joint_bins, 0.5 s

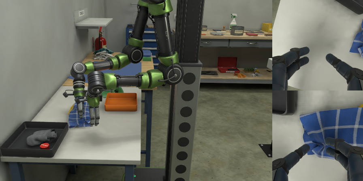R joints -32 10 78 38 -75 104, 443 85 65, 0 0 -100, 21 -98 0, 32, tips 0 -25 145, 12 24 147, -12 24 146. L joints 20 -21 115 41 -90 91, 351 238 105, 7 0 -100, 34 -94 2, 34, tips 0 26 145, 12 -25 146, -12 -25 146. Torso joints 760. Base. Camera 141 1305 686, 0 -93 -37, -100 -1 1

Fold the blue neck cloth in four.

127 129 121 129 133 125 64 128 128 128 128 128 128 128 128 128 128 128 128 128 128 128 69 128 128 128 128 128 128 128 128 128 128 128 128 128
